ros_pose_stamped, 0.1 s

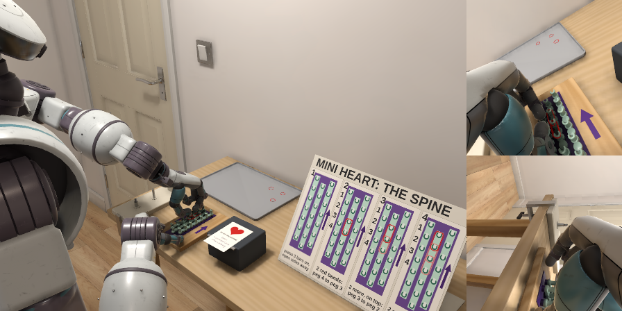R 463 191 29, 76 21 -62, -21 98 7, 44, tips 13 15 151, 21 103 153, 8 55 93. L 564 232 40, 3 -5 -100, -98 -22 -2, 0, tips 25 -47 132, 27 -72 134, 9 -54 91. Camera 20 -893 832, 48 76 -44, 83 -55 -5
right_pose: {position: {x: 0.4629, y: 0.1910, z: 0.0291}, orientation: {x: -0.081, y: 0.896, z: 0.077, w: 0.430}}
right_gripper: {position: 0.0435}
right_thumb: {thumb_x: 0.0131, thumb_y: 0.0148, thumb_z: 0.1507}
right_index: {index_x: 0.0212, index_y: 0.1029, index_z: 0.1533}
right_middle: {middle_x: 0.0083, middle_y: 0.0545, middle_z: 0.0932}
left_pose: {position: {x: 0.5636, y: 0.2322, z: 0.0399}, orientation: {x: 0.780, y: -0.625, z: 0.028, w: 0.008}}
left_gripper: {position: 0.0000}
left_thumb: {thumb_x: 0.0248, thumb_y: -0.0466, thumb_z: 0.1315}
left_index: {index_x: 0.0271, index_y: -0.0725, index_z: 0.1340}
left_middle: {middle_x: 0.0089, middle_y: -0.0542, middle_z: 0.0911}

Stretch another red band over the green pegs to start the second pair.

right_pose: {position: {x: 0.4638, y: 0.1903, z: 0.0140}, orientation: {x: -0.084, y: 0.902, z: 0.066, w: 0.419}}
right_gripper: {position: 0.0400}
right_thumb: {thumb_x: 0.0250, thumb_y: 0.0158, thumb_z: 0.1527}
right_index: {index_x: 0.0272, index_y: 0.0989, index_z: 0.1533}
right_middle: {middle_x: 0.0087, middle_y: 0.0545, middle_z: 0.0932}
left_pose: {position: {x: 0.5694, y: 0.2306, z: 0.0389}, orientation: {x: 0.780, y: -0.625, z: 0.028, w: 0.008}}
left_thumb: {thumb_x: 0.0258, thumb_y: -0.0556, thumb_z: 0.1275}
left_index: {index_x: 0.0285, index_y: -0.0634, index_z: 0.1301}
left_middle: {middle_x: 0.0089, middle_y: -0.0542, middle_z: 0.0871}
